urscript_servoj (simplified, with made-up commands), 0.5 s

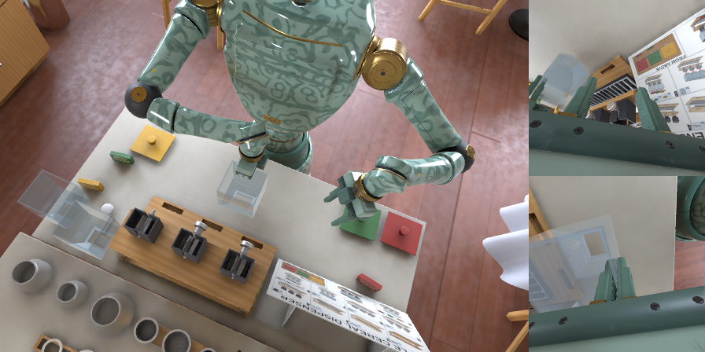R joints 80 13 -96 113 105 -106 44, 331 4 148, -1 0 -100, -100 -1 1, 4. L joints 28 60 -13 133 115 -112 30, 394 265 259, 23 -34 -91, 82 58 0, 56. Torso joints 330. Base. Camera 790 166 1153, -42 -10 -90, -38 92 7
right: servoj([1.4040, 0.2262, -1.6736, 1.9747, 1.8381, -1.8551, 0.7740])
right: rq_move(246)
left: servoj([0.4837, 1.0559, -0.2186, 2.3131, 2.0036, -1.9508, 0.5301])
left: rq_move(125)
set_torso([0.330])
set_base([0.000, 0.000, 0.0000])

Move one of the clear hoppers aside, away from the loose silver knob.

right: servoj([1.3715, 0.2179, -1.6947, 1.9571, 1.7820, -1.8413, 0.7761])
right: rq_move(255)
